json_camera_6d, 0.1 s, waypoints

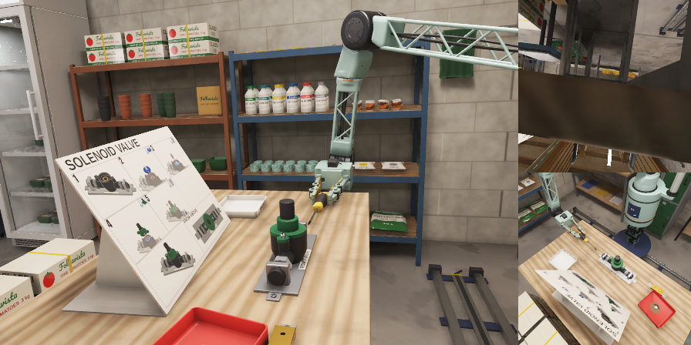R 188 73 1116, -34 30 -89, 94 3 -35, 33. Camera 362, -6 -97 -23
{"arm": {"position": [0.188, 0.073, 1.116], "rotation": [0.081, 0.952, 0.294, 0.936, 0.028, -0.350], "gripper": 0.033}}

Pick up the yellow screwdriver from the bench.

{"arm": {"position": [0.188, 0.073, 1.116], "rotation": [0.083, 0.951, 0.297, 0.936, 0.028, -0.351], "gripper": 0.001}}
